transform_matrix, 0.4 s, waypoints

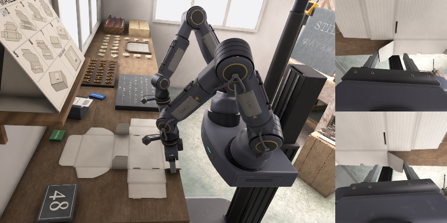R 345 -131 908, -22 12 -97, 4 -99 -13, 70. L 345 125 908, -22 -12 -97, -3 -99 13, 70. Base. Camera 523 842 1584, -15 -84 -52, -99 10 12
right matrix: 0.975 0.038 -0.221 0.345 0.065 -0.991 0.118 -0.131 -0.215 -0.129 -0.968 0.908; gripper: 0.070
left matrix: 0.976 -0.029 -0.216 0.345 -0.055 -0.992 -0.116 0.125 -0.210 0.125 -0.970 0.908; gripper: 0.070
base: 0.000 0.000 0.000

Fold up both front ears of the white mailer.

right matrix: 0.999 0.009 -0.046 0.343 0.025 -0.936 0.350 -0.087 -0.040 -0.351 -0.936 0.929; gripper: 0.045
left matrix: 0.999 0.000 -0.045 0.344 -0.015 -0.938 -0.347 0.082 -0.042 0.347 -0.937 0.929; gripper: 0.045
